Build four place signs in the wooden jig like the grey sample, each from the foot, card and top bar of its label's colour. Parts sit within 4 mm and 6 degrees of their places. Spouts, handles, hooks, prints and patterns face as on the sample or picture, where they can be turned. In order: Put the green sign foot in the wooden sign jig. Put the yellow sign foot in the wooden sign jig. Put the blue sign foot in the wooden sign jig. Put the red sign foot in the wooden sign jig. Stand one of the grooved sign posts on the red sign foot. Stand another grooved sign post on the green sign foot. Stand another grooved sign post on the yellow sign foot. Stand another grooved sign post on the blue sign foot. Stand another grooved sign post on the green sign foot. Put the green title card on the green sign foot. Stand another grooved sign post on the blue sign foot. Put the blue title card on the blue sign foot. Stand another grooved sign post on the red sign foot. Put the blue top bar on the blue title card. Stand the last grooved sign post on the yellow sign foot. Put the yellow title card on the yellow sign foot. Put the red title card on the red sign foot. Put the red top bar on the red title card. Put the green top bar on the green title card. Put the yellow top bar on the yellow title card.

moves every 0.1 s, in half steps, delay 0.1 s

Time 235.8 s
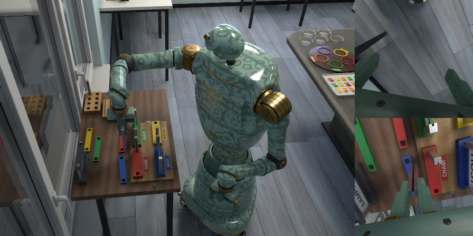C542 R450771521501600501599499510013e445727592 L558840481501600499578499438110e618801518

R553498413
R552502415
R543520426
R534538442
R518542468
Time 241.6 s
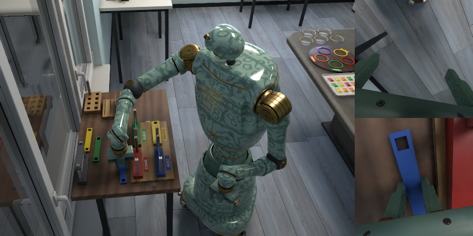C542 R445813509500600501598500518025e454752581 L558840481501600499578499438110e618801518

hold
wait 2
R500486500
R500468500
R501442503500502500500
R501424503
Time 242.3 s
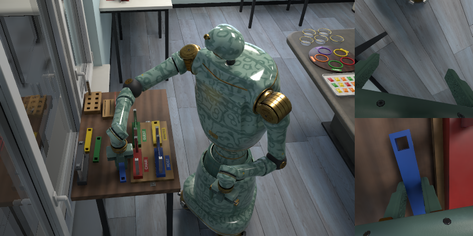C542 R445806509500600500598500518025e452749582 L558840481501600499578499438110e618801518

R502410501500502500500
R506406502500504500500
R518406504
R531410507
R554424511502502501500
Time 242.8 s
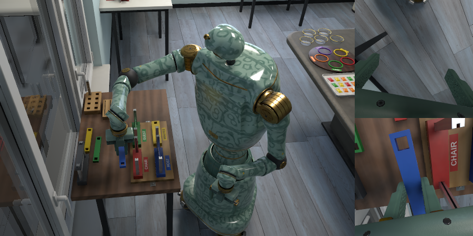C542 R448781510500600500599500515025e449734583 L558840481501600499578499438110e618801518

R572440513503504499500
R586458516
R591472518501502498500
R593486519
R595496519501502498500
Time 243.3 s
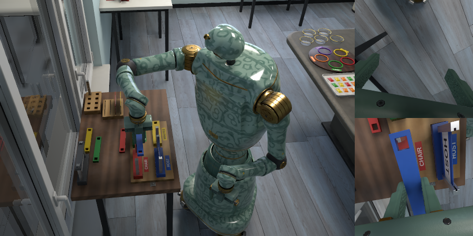C542 R471771515499600501599500513025e448724583 L558840481501600499578499438110e618801518

R588512517501504498500e506502483
R572526513
R542534507
R518532502
R506518502
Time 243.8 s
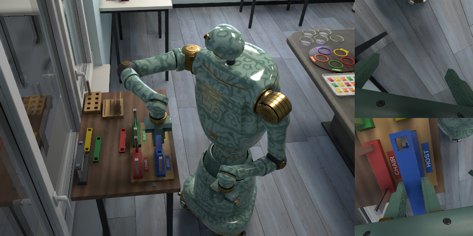C542 R486777518500600501599500511025e449727580 L558840481501600499578499438110e618801518

hold
hold
hold
R500508500
R500516500
R500520500
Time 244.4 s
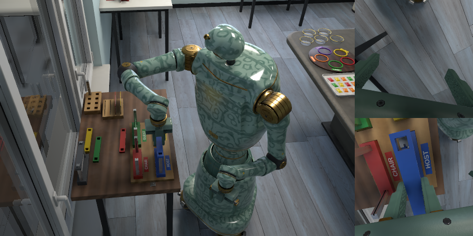C542 R486780518500600501599499511025e449729580 L558840481500600499578499438110e618801518

R500518500
R500510500
hold
hold
hold
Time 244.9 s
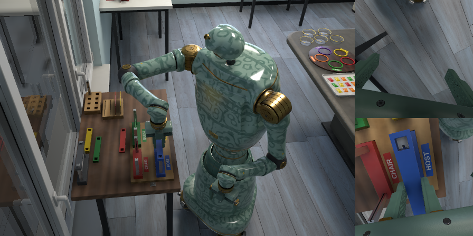C542 R486782518500600501599499511025e449731580 L558840481500600499578499438110e618801518

R499514502
R499524502
R499530504
R499530502
R501522503
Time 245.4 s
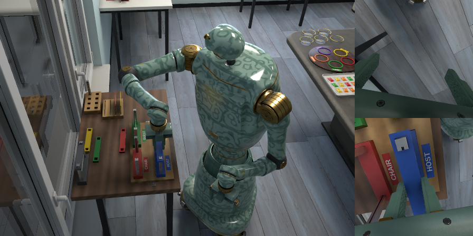C542 R486786518500600501599500511025e449733580 L558840481500600499578499438110e618801518

R501518504500502500500
R499518504
hold
R499516504
R499510504
R499504504502500501513
R499502504
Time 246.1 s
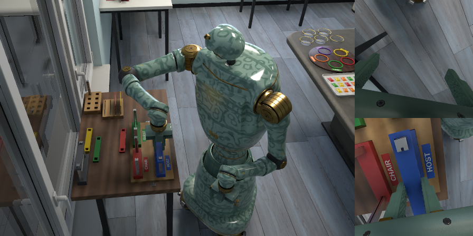C542 R486786518500600500599500511025e449733580 L558840481500600499578499438110e618801518

hold
R502498501
hold
hold
R500486500
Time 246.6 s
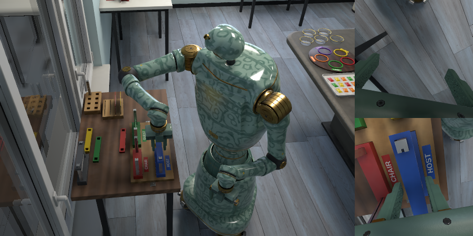C542 R486787518500600501599500511038e449733580 L558840481500600499578499438110e618801518

R500472500
R502456501e498476499
R502448501
R500454500
R500468500
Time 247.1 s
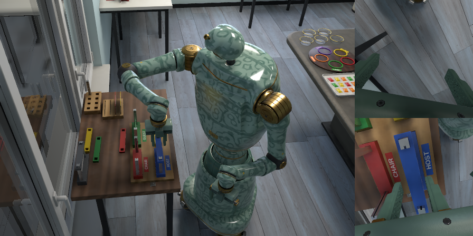C542 R486777518500600501599500511038e449726580 L558840481500600499578499438110e618801518

R500484500
hold
hold
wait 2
B499497501
B494489503
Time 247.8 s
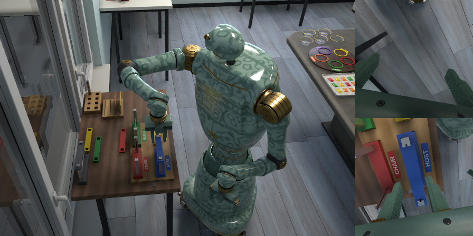C542 R486774518500600501599500511038e449724580 L558840481500600499578499438110e618801518

R501498504 B489479505
B484470507
B482465508
B481464509
R501500498 B483467509
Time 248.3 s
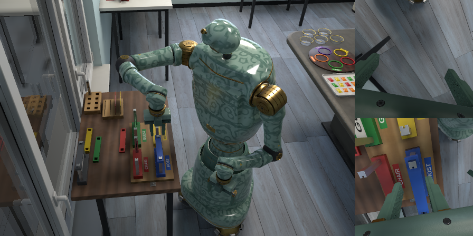C542 R484774532500600501599500513038e444724594 L556840497500600499580499440110e615801537

B486473507
B491483504
hold
hold
hold
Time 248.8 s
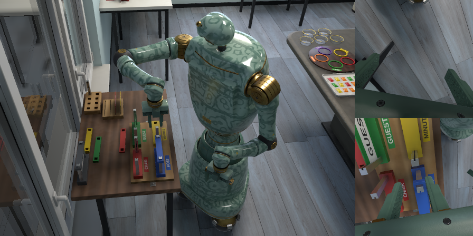C542 R482774541500600501599500515038e442724601 L555840508501600499581499441110e614801546

hold
hold
hold
hold
hold
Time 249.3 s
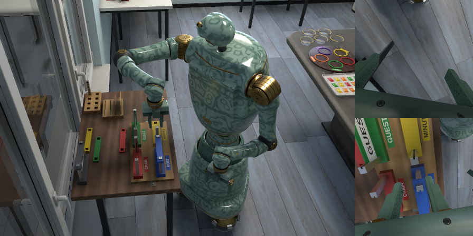C542 R482774541500600501599500515038e442724601 L555840507501600499581499441110e614801546

R499498504500500500488
R490494509
R479488522
R462488541
R443492558
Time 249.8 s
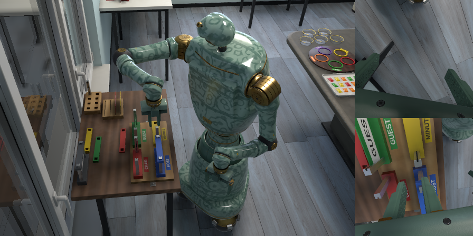C542 R478772544500600501599500515026e440723607 L555840507500600499581499441110e614801546

R433498569500502500500
R429500574
R429500574e488516600
R429502572
R429504572
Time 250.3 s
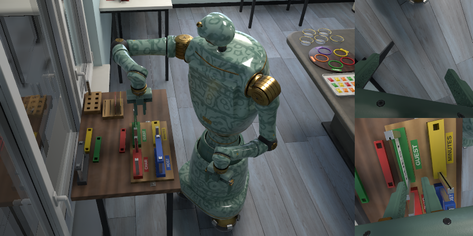C542 R459772563500600500599500514026e435726634 L555840507500600499581499441110e614801546

R429502572502502501500
R427500574
R429502574
R429502572
R429502572500502500500
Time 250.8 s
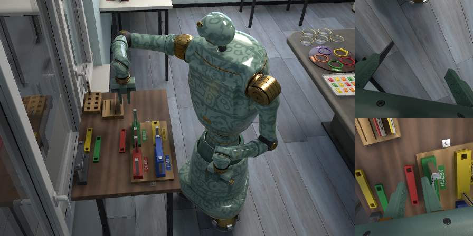C542 R439773584501600501599499513026e439727658 L555840507500600499581499441110e614801546

R429502572
R429502574
R427502574
R429502574
R429500574501502503500
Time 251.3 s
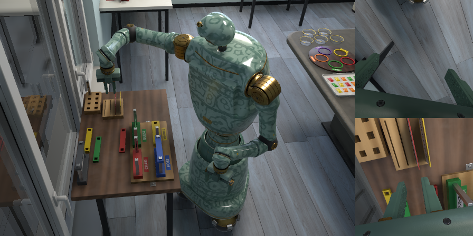C542 R419773604501600500599499513026e446726672 L555840507500600499581499441110e614801546

R429500572
R427502572500502500500
R427502572
R429502572
R431504573
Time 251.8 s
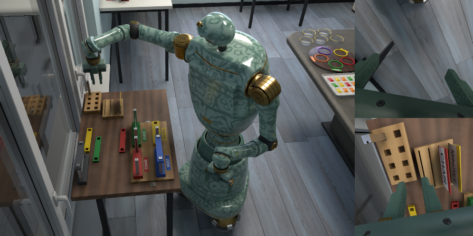C542 R399774625501600500599499511026e449726677 L555840507501600499581499441110e614801546

R436508566501502503500
R441512557
R464520534
R485524512
R497516501
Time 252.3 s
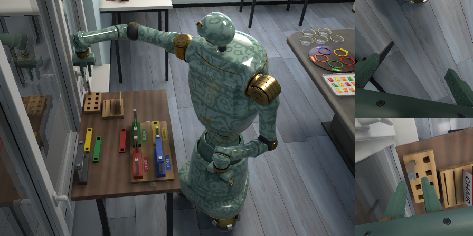C542 R385778639501600500599499510026e447727675 L555840507501600499581499441110e614801546

hold
hold
hold
R501512498
R499526497498500499500
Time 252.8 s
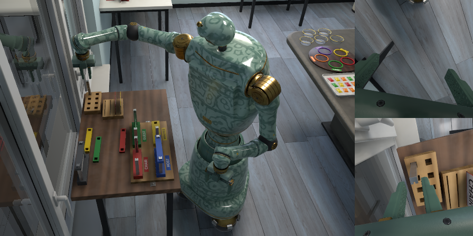C542 R385780639500600500599500510026e448728675 L555840507501600499581499441110e614801546

R500536500
R500538500
R501532498
R501522498
R502512501
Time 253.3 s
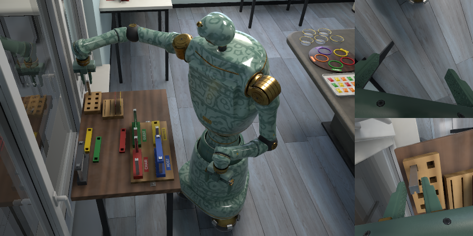C542 R384789639501600500599499510026e447730675 L555840507501600499581499441110e614801546

hold
hold
R500498500500500500474
hold
hold
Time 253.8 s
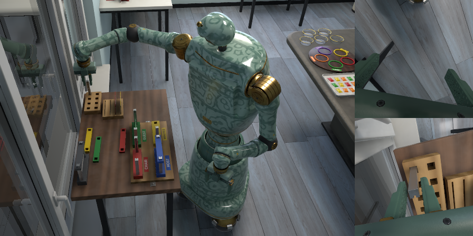C542 R385790639501600500599499510013e447730675 L555840507501600499581499441110e614801546

hold
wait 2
R502482501
R502462501
R502438501
R507420498
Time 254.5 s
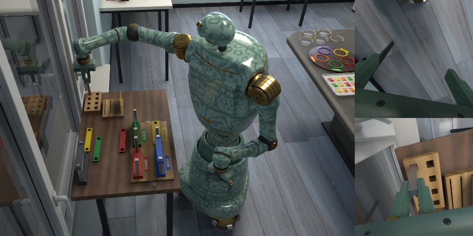C542 R385782639501600499599499510013e448728675 L555840507501600499581499441110e614801546

R524412487
R543414475
R565436462
R581464451
R591488448501500498500
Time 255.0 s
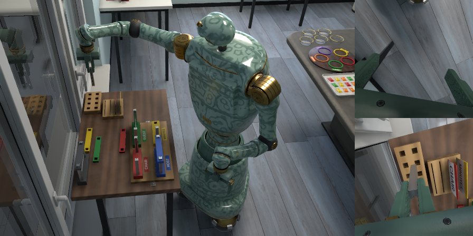C542 R398764631500600500599500510013e450724679 L555840507501600499581499441110e614801546

R592502444
R595508443
R593510442
R595512443501500498500
R595512443
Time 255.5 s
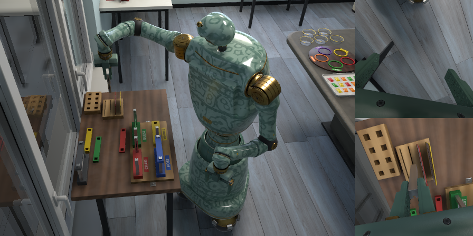C542 R423765615500600501599500510013e451724681 L555840507501600499581499441110e614801546

R595510443
R595510443e477502468
R593510442e473502458
R593510442e469502451
R595510443
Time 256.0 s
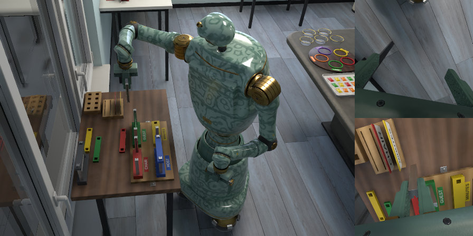C542 R449768600500600501599500510013e445725671 L555840507501600499581499441110e614801546

R595510443
R595514443
R593518442
R585528448
R573540456
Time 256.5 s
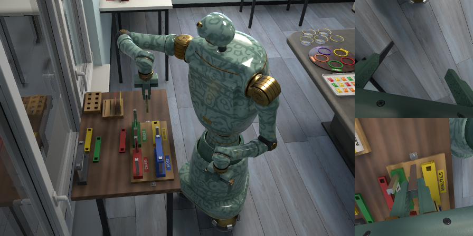C542 R473773585499600501599500510013e436726646 L555840507501600499581499441110e614801546

R546544474
R519538490
R506522500
hold
hold
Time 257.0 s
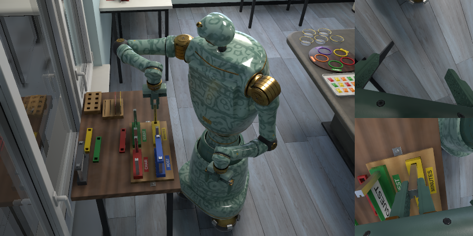C542 R479780581500600501599500511013e436731639 L555840507501600499581499441110e614801546

hold
R500506500
R500514500498500499500
R500518500
R501518503
R502522501
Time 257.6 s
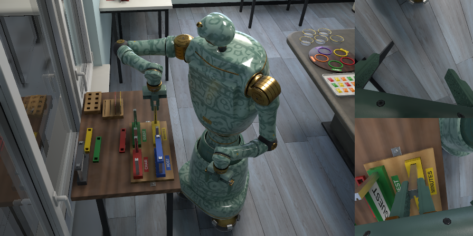C542 R479784581501600500599499510013e436734640 L555840507501600499581499441110e614801546

R502528501
R500530500
R500530500
hold
R500516500
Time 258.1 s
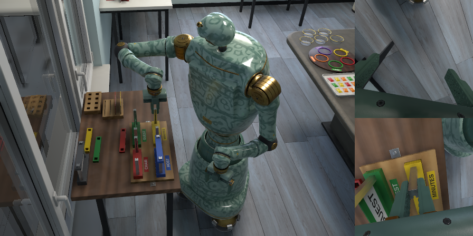C542 R479788581500600500599500511013e436737640 L555840507500600499581499441110e614801546

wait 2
R500510500
R500504500500500500515
hold
R502500501
hold
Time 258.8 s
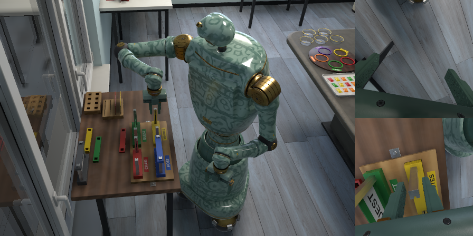C542 R479789581500600500599500511028e436737640 L555840507501600499581499441110e614801546

hold
R500500500
hold
hold
R500486500
R499468502
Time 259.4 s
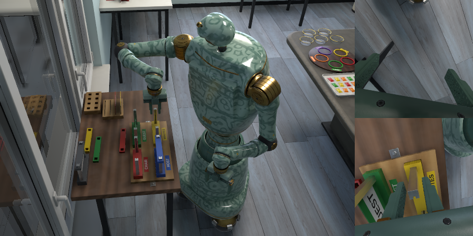C542 R479787581500600500599500511028e436736640 L555840507501600499581499441110e614801546

R494452506
R484444515
R461456533
R437474552
R427490561501498503500
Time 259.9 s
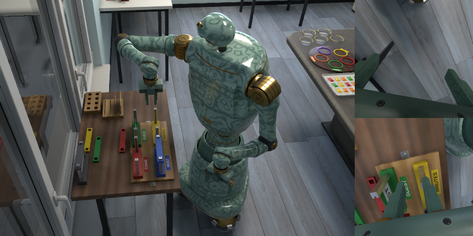C542 R470776588501600500599500511028e438728653 L555840507500600499581499441110e614801546

R426500563501498504485
R426506563
R425508562
R425508562501500504500
R427510561
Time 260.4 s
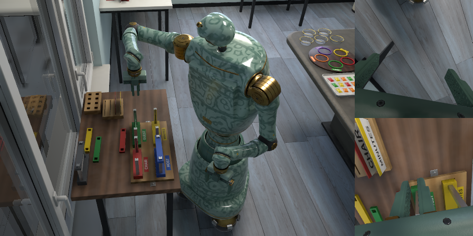C542 R450777605498600499599502512013e449726678 L555840507500600499581499441110e614801546

R429514562
R428520559501500503500
R437532550501498504500
R452542538
R474540520
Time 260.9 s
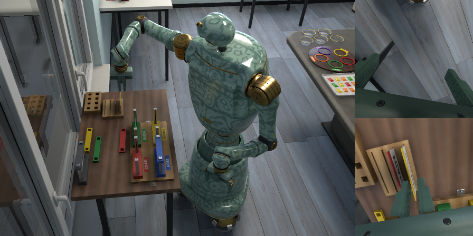C542 R432785620497600499599504512013e458724688 L555840507501600499581499441110e614801546

R492530505
R500516500
hold
hold
hold
R500510500
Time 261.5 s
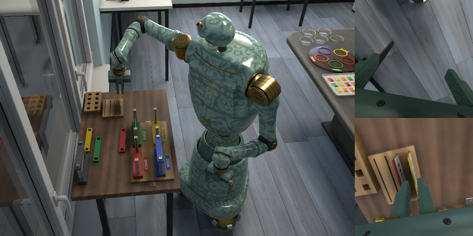C542 R431789620496600499599504512013e458724688 L555840507501600499581499441110e614801546

R500520500
R498528499
R498530499
R500526500
R500520500
